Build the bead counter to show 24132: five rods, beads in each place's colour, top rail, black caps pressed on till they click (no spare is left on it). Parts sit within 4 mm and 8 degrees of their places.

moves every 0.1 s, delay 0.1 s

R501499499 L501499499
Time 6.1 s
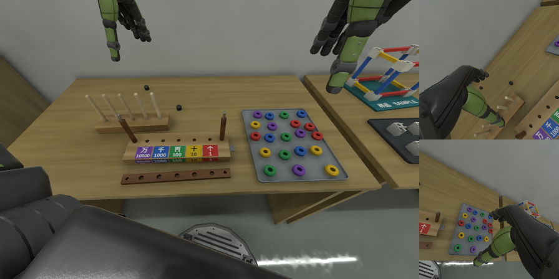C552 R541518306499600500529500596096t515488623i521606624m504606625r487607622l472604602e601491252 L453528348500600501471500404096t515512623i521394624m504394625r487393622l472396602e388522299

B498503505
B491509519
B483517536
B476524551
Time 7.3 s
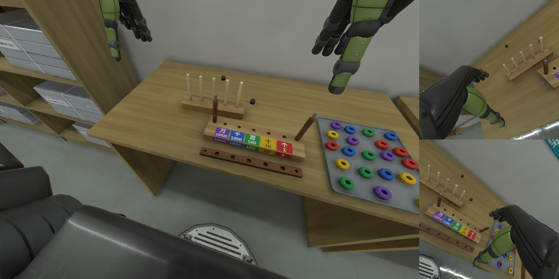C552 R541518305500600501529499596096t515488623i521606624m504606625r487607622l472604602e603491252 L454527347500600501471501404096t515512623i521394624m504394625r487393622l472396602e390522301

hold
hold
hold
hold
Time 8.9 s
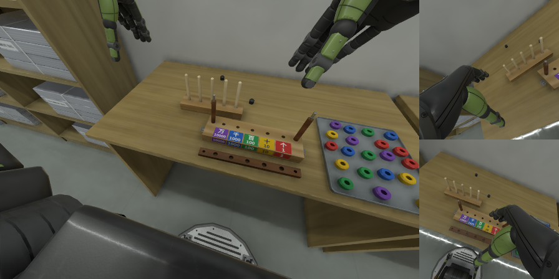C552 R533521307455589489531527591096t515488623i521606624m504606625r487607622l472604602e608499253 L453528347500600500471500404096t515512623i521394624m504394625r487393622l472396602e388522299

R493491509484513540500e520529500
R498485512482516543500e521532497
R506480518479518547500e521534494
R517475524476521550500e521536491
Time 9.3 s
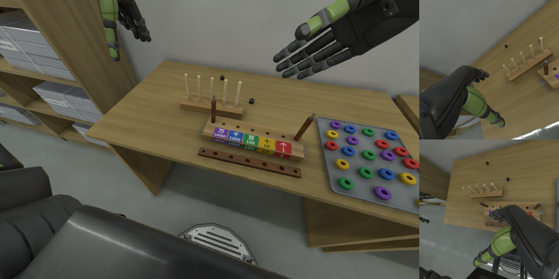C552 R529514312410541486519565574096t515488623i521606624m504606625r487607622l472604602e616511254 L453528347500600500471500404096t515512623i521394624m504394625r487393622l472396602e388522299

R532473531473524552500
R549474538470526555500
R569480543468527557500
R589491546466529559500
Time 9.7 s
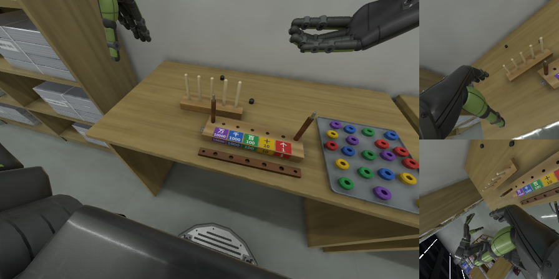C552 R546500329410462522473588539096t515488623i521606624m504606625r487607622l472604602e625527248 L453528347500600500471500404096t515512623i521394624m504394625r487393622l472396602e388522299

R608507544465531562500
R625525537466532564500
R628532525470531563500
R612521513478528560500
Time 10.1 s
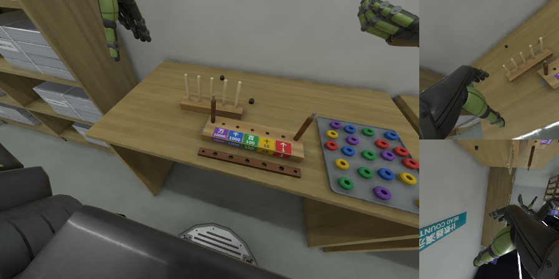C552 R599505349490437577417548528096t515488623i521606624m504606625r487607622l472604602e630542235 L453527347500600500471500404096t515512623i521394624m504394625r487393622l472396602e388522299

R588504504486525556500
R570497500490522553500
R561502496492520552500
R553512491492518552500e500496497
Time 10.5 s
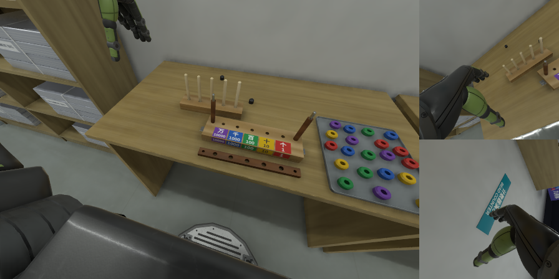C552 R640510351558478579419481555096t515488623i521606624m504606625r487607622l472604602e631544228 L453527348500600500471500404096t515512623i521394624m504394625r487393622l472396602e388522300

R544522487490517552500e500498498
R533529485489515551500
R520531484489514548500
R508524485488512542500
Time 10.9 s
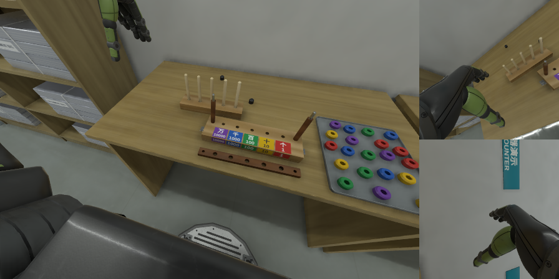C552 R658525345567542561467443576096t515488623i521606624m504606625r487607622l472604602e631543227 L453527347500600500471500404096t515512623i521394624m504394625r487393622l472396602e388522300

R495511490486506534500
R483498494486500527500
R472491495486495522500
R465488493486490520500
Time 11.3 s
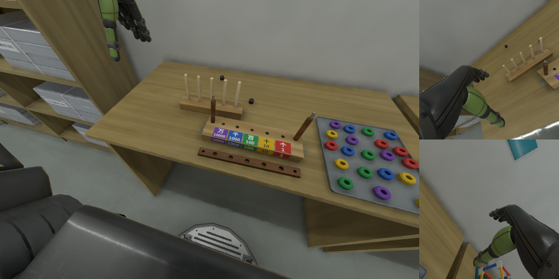C552 R654531340539581544499452588096t515488623i521606624m504606625r487607622l472604602e631540231 L453527347500600500471500404096t515512623i521394624m504394625r487393622l472396602e388522300

R460485491487486518500
R458482488488484516500
R458480485489482514500
R460479483491481512500
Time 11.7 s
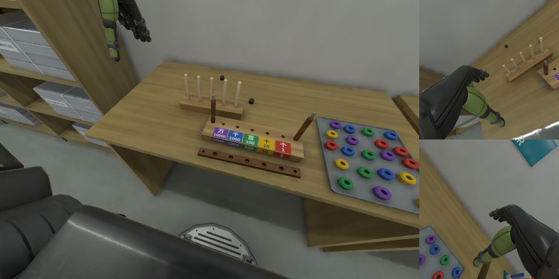C552 R635525336508594532488468594096t515488623i521606624m504606625r487607622l472604602e629534239 L453528347500600500471500404096t515512623i521394624m504394625r487393622l472396602e388522299

R470485481491483510500e495487508
R495501482490490506500
R531526485490501502500
R556546487489511499500
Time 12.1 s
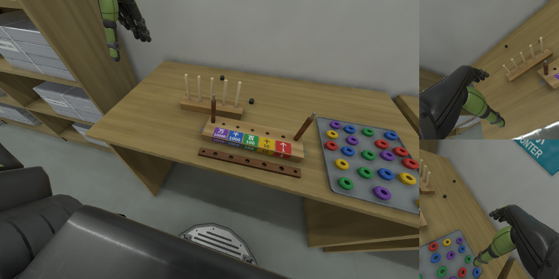C552 R628522328491598519473479594096t515488623i521606624m504606625r487607622l472604602e627529243 L453528347500600500471500404096t515512623i521394624m504394625r487393622l472396602e388522299

R560549486490514496500
R548540486492512495500
R535529487493509496500
R522518489495506497500
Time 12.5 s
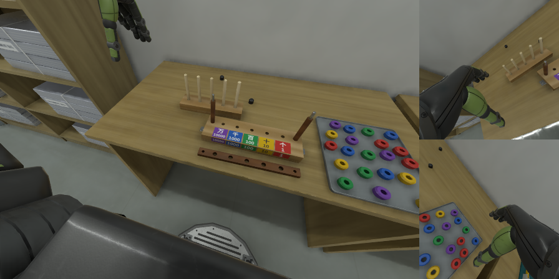C552 R651542322497600506490494599096t515488623i521606624m504606625r487607622l472604602e628534239 L453528347500600500471500404096t515512623i521394624m504394625r487393622l472396602e387522299

R511508494498503498500
R503502498
hold
hold
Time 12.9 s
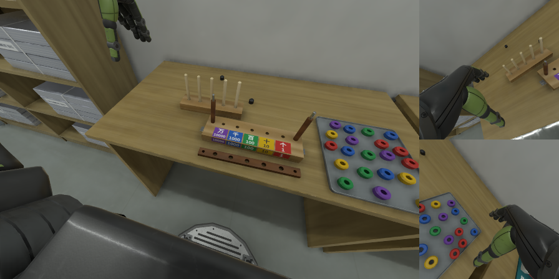C552 R656546320500600503494497600096t515488623i521606624m504606625r487607622l472604602e629536238 L453528347500600500471500404096t515512623i521394624m504394625r487393622l472396602e388522299

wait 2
R498498499
R498497499
hold
R499498499
hold
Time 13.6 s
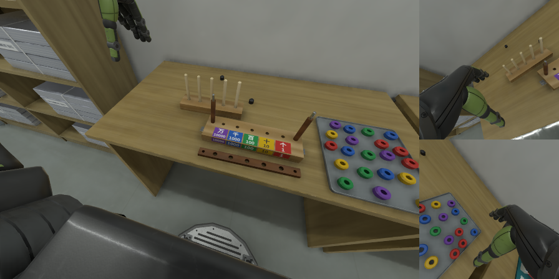C552 R655546319500600503494497600096t515488623i521606624m504606625r487607622l472604602e629535238 L453528347500600500471500404096t515512623i521394624m504394625r487393622l472396602e388522299

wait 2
Ri501500500r500487501l500497502
Ri502500500m501500500r500460494l502476507
Ri502500500m502500500r502440468l506444494
Rm502500500r503451451l507440465
Rr503478455l504465454
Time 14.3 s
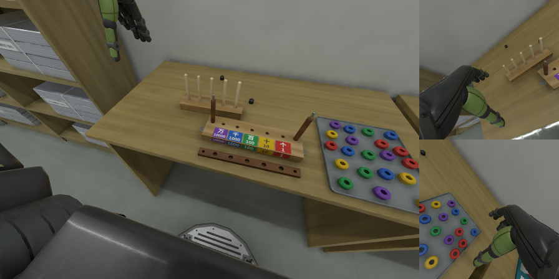C552 R655546319500600503494497600096t515488623i523605624m505606625r487562612l474573609e629535238 L453528347500600500471500404096t515512623i521394624m504394625r487393622l472396602e388522299

Rl501493468
Rl500501487
Rr500500498
Rr500500499l501500498
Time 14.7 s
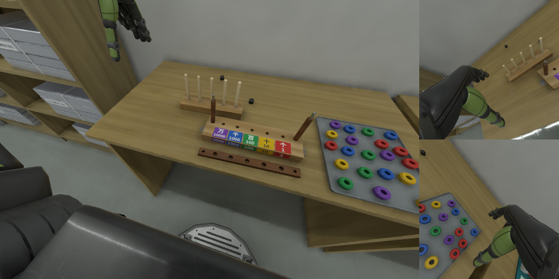C552 R655546319500600503494497600096t515488623i523606624m506606625r490540567l478539562e629535238 L453528347500600500471500404096t515512623i521394624m504394625r487393622l472396602e388522299

Li501500500r500513502l500503502
Rl500501499 Li502500500m501500500r500546492l502524507
Li502500500m502500500r502560468l506556494
Lr503547450l507560465
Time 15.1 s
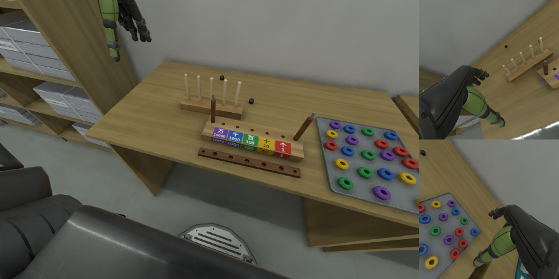C552 R655546319500600503494497600096t515488623i523606624m506606625r490540567l479539560e629535238 L453528347500600500471500404096t515512623i522395624m504394625r487414623l472404606e388522299

Lr502519456l504535454
Lr501503477l501507468
Ll500499487
Lt500498501i500503501m500502500r500500498l501499495
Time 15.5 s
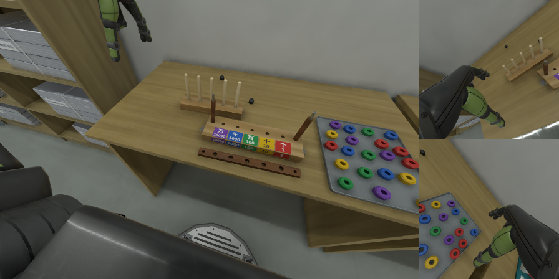C552 R655546319500600503494497600096t515488623i523606624m506606625r490540566l479539560e629535238 L453528347500600500471500404096t515512623i523394624m506394625r490460569l478462565e388522299

L507502502500501500500t500488501i500515501m500512500r500500499
L517506505500502500500t500489501
L529511509501505499500t500487500i501511500m500512500
L540515512502507499500t500488500i501510500m500512500
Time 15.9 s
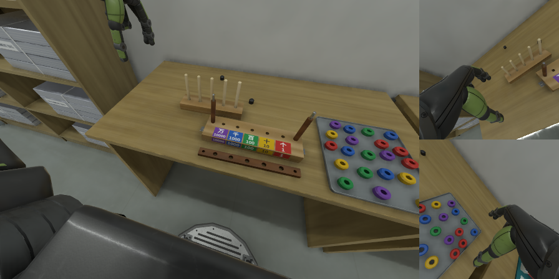C552 R655546319500600503494497600096t515488623i523606624m506606625r490540566l479539560e629535238 L457529349500600500469500405082t515502624i523408626m506404625r490460566l479461560e389521301

L545517513502509499500t500487500i500511500m500512500
L546518513501510499500t500486500i500511500m500512500
L545517514502511498500t500488500i500512500m500512500e524497519
L545517514502512498500t500490500i500512500m500512500e524499518
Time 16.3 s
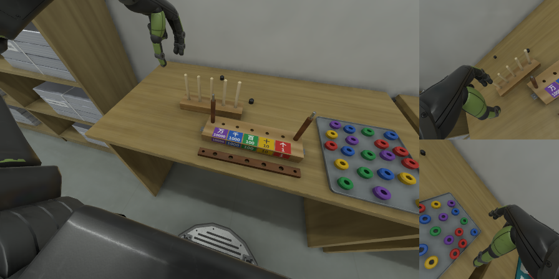C552 R655546319500600503494497600096t515488623i523606624m506606625r490540566l479539560e629535238 L476536355501600502457502410053t515487624i524421626m506418625r490460566l479461560e398520310

L545517513503512498500t500491500i500506500m500512500e526502519
L545517513503512498500t500492500i500506500m500505500e528504519
L545517514502512498500t500497500m500504500e531505519
L545517514502511498500t500497500e533506518
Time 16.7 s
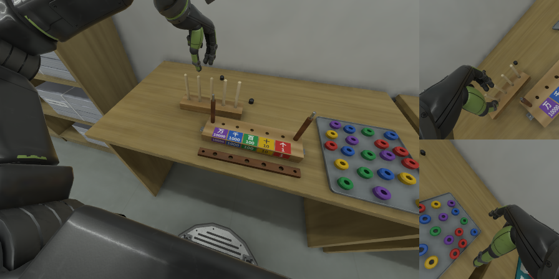C552 R655546319500600503494497600096t515488623i523606624m506606625r490540566l479539560e629535238 L496544361504600505442506419028t515475624i524431626m506432625r490460566l479461560e410520318

L544517514502510498500t500497499i500503499m500504499r500500499l500500499e533506516
L543516513502508498500t500499500i500501500m501501500
L535513511502506499500t500499500
L525509508502504499500i500499500m500499500r500500501
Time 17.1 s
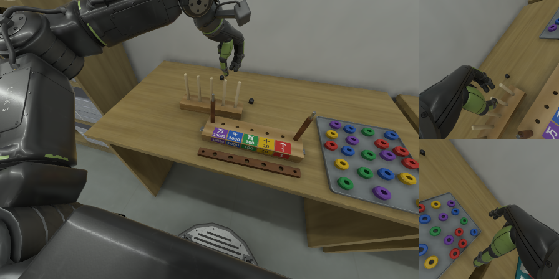C552 R655546319500600503494497600096t515488623i523606624m506606625r490540566l479539560e629535238 L517552367506600506430508429021t515472624i524436625m506435625r490460566l479461559e425523325

L513504504501502499500
L504500501l500500501
hold
hold
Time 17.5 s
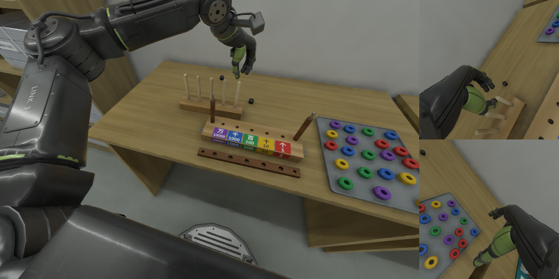C552 R655546319500600503494497600096t515488623i523606624m506606625r490540566l479539560e629535238 L524555370507600506427509432022t515472624i524435625m506434625r490460566l479461559e431524328

L498499499
hold
L498501500
L498508501
L497515501
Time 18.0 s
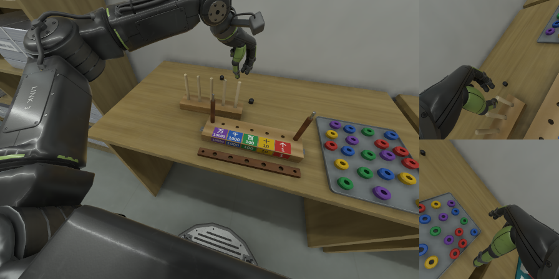C552 R655546319500600503494497600096t515488623i523606624m506606625r490540566l479539560e629535238 L524555370507600507428510432022t515472624i524435625m506434625r490460567l479461560e431525328

L497518501
L498518500
L499516499
L499512499t500495500i500505500m500504500
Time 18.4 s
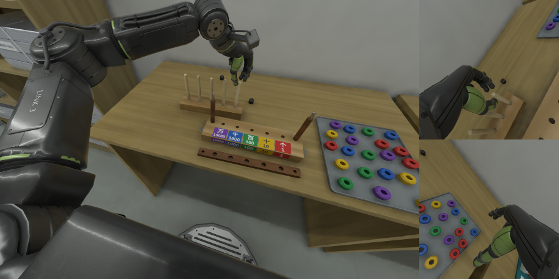C552 R655546319500600503494497600096t515488623i523606624m506606625r490540566l479539560e629535238 L524562371507600507428510432022t515472624i524435625m506434625r490460567l479461560e430528328

L499505499
L499500499i500505500m500505500
Lt500496500i500505500m500505500
Lt500496500i500505500m500505500
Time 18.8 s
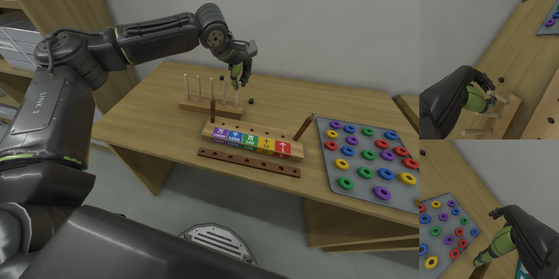C552 R655546319500600503494497600096t515488623i523606624m506606625r490540566l479539560e629535238 L524566371507600507428510432013t515467624i524440625m506439625r490460567l479461560e430530329

Lt500496500i500505500m500505500
Lt500496500i500506500m500505500
Lt500499500i500503500m500501500
Lt500494498i499502499m500502499r500500499l500500499
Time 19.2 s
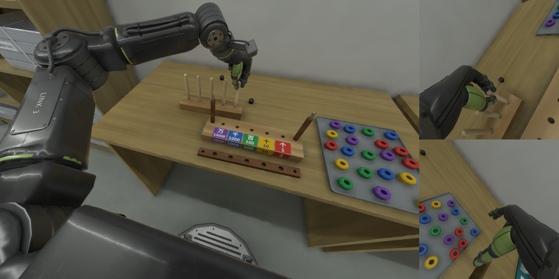C552 R655546319500600503494497600096t515488623i523606624m506606625r490540566l479539560e629535238 L524566371507600507428510432005t515464625i524445626m506444626r490460567l479461560e430530329

Lt501488495i498504497m500504497r500500497l501500497
Lt501485494i498506497m500506496
Lr500500497l501500497
Lt501487496i498507498m499507497r500500497
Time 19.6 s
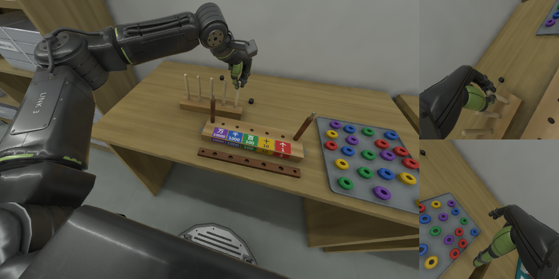C552 R655546319500600503494497600096t515488623i523606624m506606625r490540566l479539560e629535238 L524566371507600507428510432003t516462624i524445625m506444625r490460564l479461558e430530329

L498498499t501488496r500500497l500500498
Li498507497r500500497l500500498
L498498499
Lr500500497l500499498
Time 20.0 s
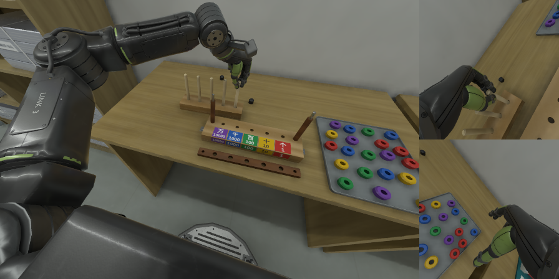C552 R655546319500600503494497600096t515488623i523606624m506606625r490540566l479539560e629535238 L524566371507600507428510432002t516462624i523445625m505444625r490460561l479461555e430530329

hold
hold
L499491499t500488496r500499498l500499498
L499479499e502489498
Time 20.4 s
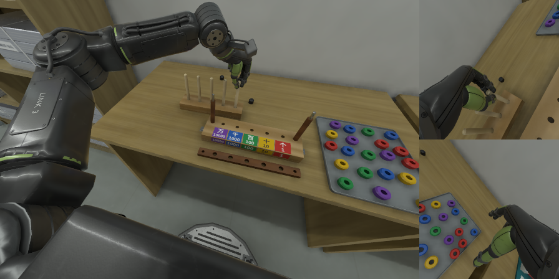C552 R655546319500600503494497600096t515488623i523606624m506606625r490540566l479539560e629535238 L523565370507600507428510432002t516462624i523445625m505444625r490460558l479460553e429530329

L504471494e506483497
L510468487500501500500r499498499l500499499
L520477476
L528491467500502500500
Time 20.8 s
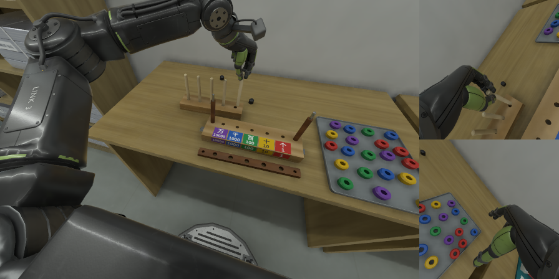C552 R655546319500600503494497600096t515488623i523606624m506606625r490540566l479539560e629535238 L526555368507600507427510432002t515462624i523446625m505444625r490459556l478459551e432524328

L532501463500503500500
L533503462500503499500e525492500
L533503462500503499500e527490498
L533502461500503500500
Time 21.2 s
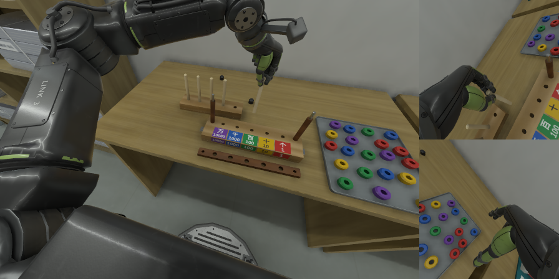C552 R655546319500600503494497600096t515488623i523606624m506606625r490540566l479539560e629535238 L540554353508600506425510435002t515462624i523446625m505444625r490458556l478458551e441520328

L532502462500502500500
L530502464500502499500
L524502470
L517501478500501500500
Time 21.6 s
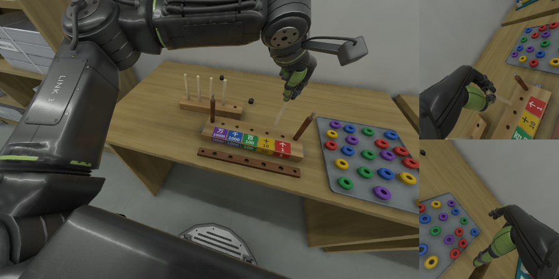C552 R655546319500600503494497600096t515488623i523606624m506606625r490540566l479539560e628535238 L554555336508600506422510438002t515462624i523446625m505444625r490458556l478458551e454517326

L509499488
L503499495
hold
hold
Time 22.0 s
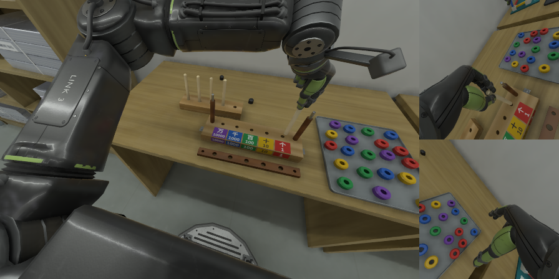C552 R655546319500600503494497600096t515488623i523606624m506606625r490540566l479539560e628535238 L559556330508600506422510438002t515462624i523446625m505444625r490458556l478458551e460516325

L498504501501500500500
L498508502501500501500
L499511501501500501500
L499511500t499488496r500499500e502503501
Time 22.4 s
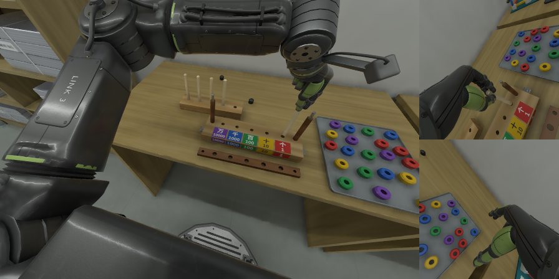C552 R655546319500600503494497600096t515488623i523606624m506606625r490540566l479539560e628535238 L559558331507600507422510438002t515462624i523446625m505444625r490458556l478458551e460517326

L499511499e501502501
L498510499
L498511499
L499511499
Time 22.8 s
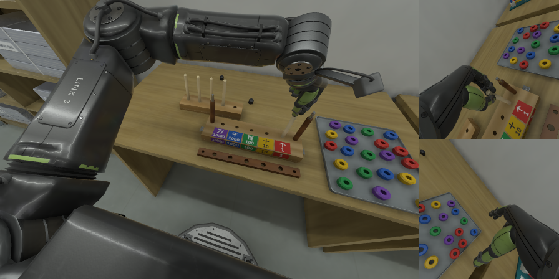C552 R655546319500600503494497600096t515488623i523606624m506606625r490540566l479539560e628536238 L559563331507599507422510438002t515462624i523446625m505444625r490457556l478458551e460519326

hold
L499500499
hold
hold
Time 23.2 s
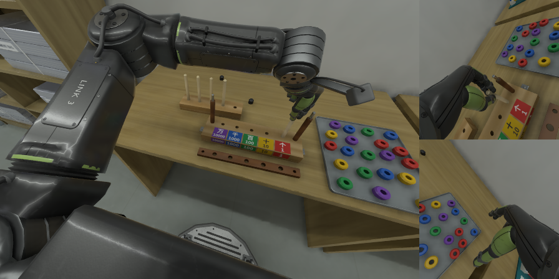C552 R655546319500600503494497600096t515488623i523606624m506606625r490540566l479539560e628536238 L559566331507600507422510438002t515462624i523446625m505444625r490457556l478458551e461521327

Lt500491497i499504499m500505498
L499498500t500497499i500501499m500502499
Lt500501500i500499500m500499500
L499497499t500503500i500497500m500497500
L498488499t500505500i500495500m500495500
L497477501t500509500i500490500m500491500r500502503l500502504
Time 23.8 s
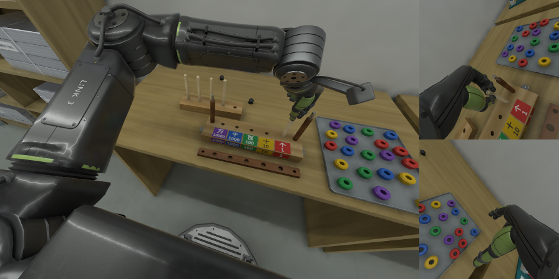C552 R655546319500600503494497600096t515488623i523606624m506606625r490540566l479539560e628536238 L559566331507600507422510438006t515464624i524444625m505442625r490457556l478458551e461520327

L490470507t500507500i500492500m501494500r500503504l500501503
L482469515t500504500r500502507l501502506
L472480524500499500500i500499500l501500503e474495501
L464493530500498500500r500501503l500500503e468502503
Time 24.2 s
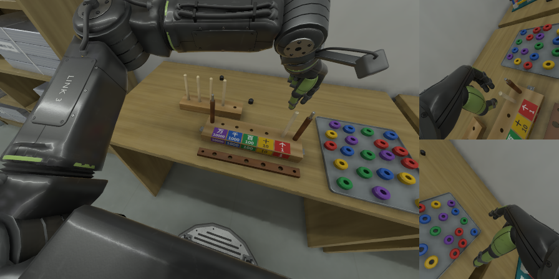C552 R655546319500600503494497600096t515488623i523606624m506606625r490540566l479539560e628536238 L555555335507599508422510438022t515472624i524435625m506435625r490460561l478460555e456517326

L461500533500498500500r500500502l500500502e466508504
L462500533499498499500r500500502e467510503
L462500532499497499500r500500502e469509501
L462500532l500500501
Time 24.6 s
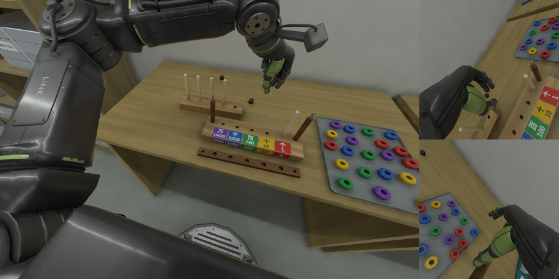C552 R655546319500600503494497600096t515488623i523606624m506606625r490540566l479539560e629535238 L540553349507599507424510436023t515472624i524434625m506435625r490460565l478460558e442519327

L462500532500498500500
L462500532500498500500
L463500531500498500500l501501501
L465500529500498500500e481506497
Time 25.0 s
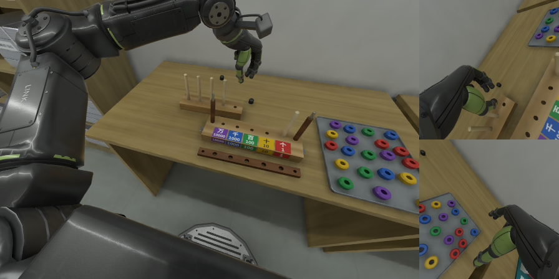C552 R655546319500600503494497600096t515488623i523606624m506606625r490540566l479539560e629535238 L524553363507599507426510434023t515472624i524434625m506435625r490460566l478460559e429523327

L472500522e486503497
L481499516
L490500508
hold
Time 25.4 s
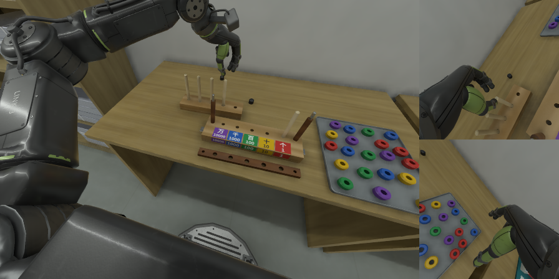C552 R655546319500600503494497600096t515488623i523606624m506606625r490540566l479539560e629536238 L512554373507600507427510432023t515472624i524434625m506435625r490460566l479461560e422526325

hold
hold
L499506498
L499514498500499500500
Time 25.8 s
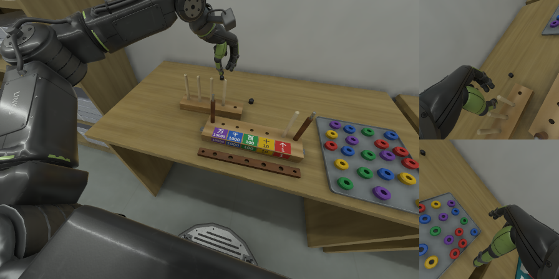C552 R655546319500600503494497600096t515488623i523606624m506606625r490540566l479539560e629536238 L511554374507600507427510432023t515472624i524434625m506435625r490460566l479461560e422526325

L499519499
L499519499
L499517499
L498514499t500496500i500504500m500505500
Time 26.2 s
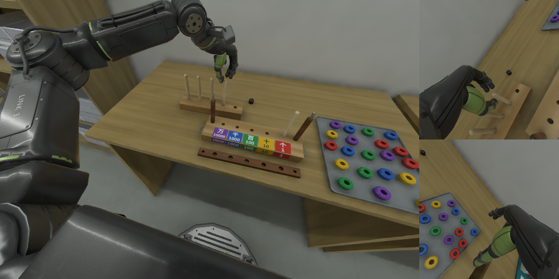C552 R655546319500600503494497600096t515488623i523606624m506606625r490540566l479539560e629536238 L512562374507600507428510432023t515472624i524434625m506435625r490460566l479461560e421530326

L498507499
Lt500496500i500504500m500505500
Lt500497500i500504500m500505500
Lt500497500i500504500m500505500
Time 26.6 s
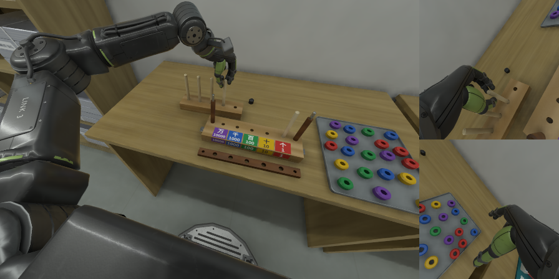C552 R655546319500600503494497600096t515488623i523606624m506606625r490540566l479539560e629535238 L512566374507600507428510432014t515468624i524438625m506440625r490460566l479461560e420532326

Lt500497500i500504500m500505500
Lt500496500i500504500m500505500
Lt500496500i500505500m500505500
Lt500499500i500501500m500501500
